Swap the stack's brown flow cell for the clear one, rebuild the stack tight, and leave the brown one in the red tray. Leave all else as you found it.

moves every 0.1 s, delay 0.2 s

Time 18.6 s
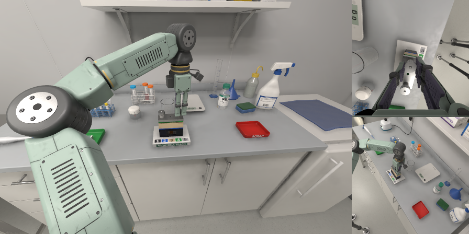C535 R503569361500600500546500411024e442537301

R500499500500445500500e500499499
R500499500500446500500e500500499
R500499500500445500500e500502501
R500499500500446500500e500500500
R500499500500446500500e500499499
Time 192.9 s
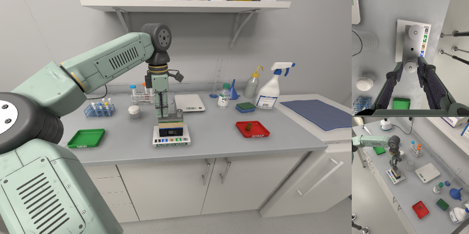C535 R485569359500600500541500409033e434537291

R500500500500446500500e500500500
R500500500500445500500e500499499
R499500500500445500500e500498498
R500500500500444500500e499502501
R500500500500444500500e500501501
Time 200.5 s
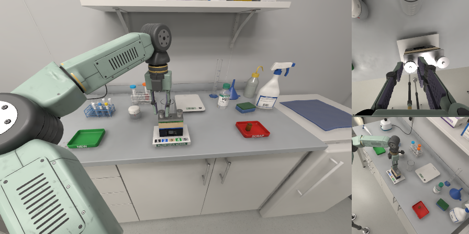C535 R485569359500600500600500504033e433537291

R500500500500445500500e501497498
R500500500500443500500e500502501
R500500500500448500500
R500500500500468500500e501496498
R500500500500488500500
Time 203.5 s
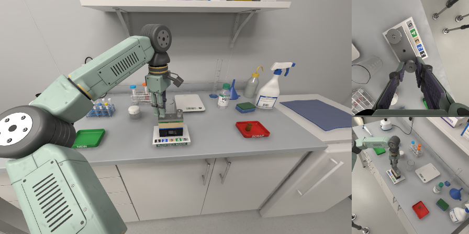C535 R485570359500600500460500408024e432546297

hold
hold
R499499499500502500500e500496497
R499499499500505500500e500492495
R499499499500511500500e501491495
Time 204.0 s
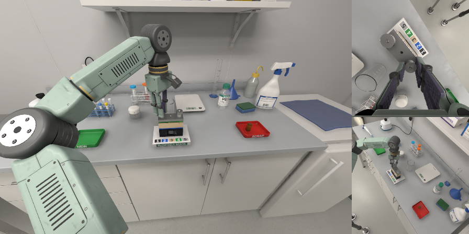C535 R486570359500600500445500416024e432548298

R500499499500516500500
R499499499500518500500
R499499500500518500500
R499499500500515500500
R500500500500498500500
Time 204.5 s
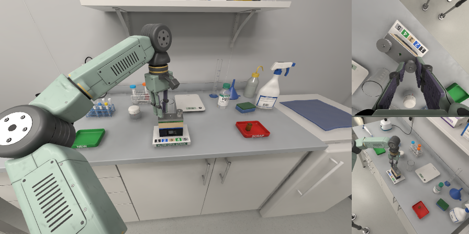C535 R486570359500600500429500429024e432546297

hold
hold
hold
hold
R499500500500499500517
hold
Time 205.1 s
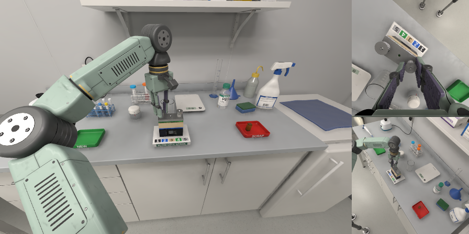C535 R486570359500600500426500433024e432546297

R500499500
hold
hold
hold
R500491500500500500540
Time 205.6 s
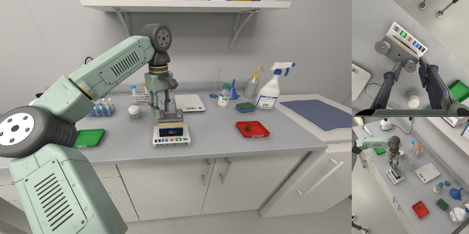C535 R486570359500600500426500432041e432546297

R499483499500500500540
R493479494500500500540
R484481488500500500540e493490484
R471486479500500500540e484490472
R463491473500500500540e477493462
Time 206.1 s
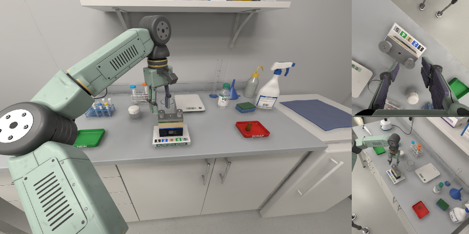C535 R485564358500600500426500433056e433544296

R461495471500500500540e476497460
R463497473500500500538e479498462
R471498479e486499471
R482499487e492499482
R492500494
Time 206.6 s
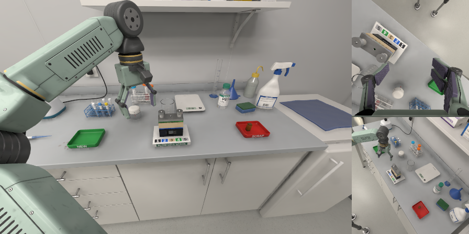C535 R467559345500600501426501433100e423541278

hold
hold
hold
hold
hold
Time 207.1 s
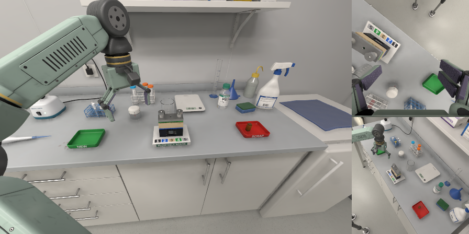C535 R462559342500600500426500433120e421541273

hold
hold
hold
hold
hold
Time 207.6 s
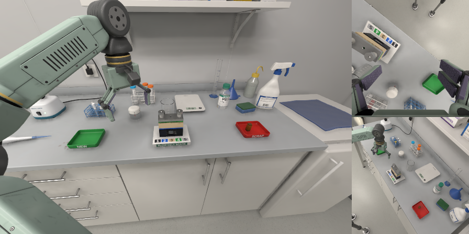C535 R462559342500600500426500433120e421541273

hold
hold
hold
hold
hold
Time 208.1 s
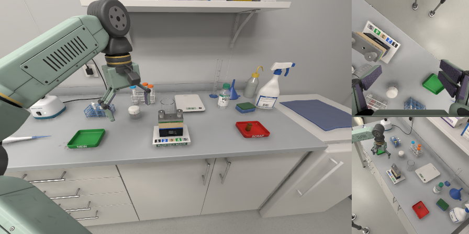C535 R462559342500600500426500433120e421541273

done
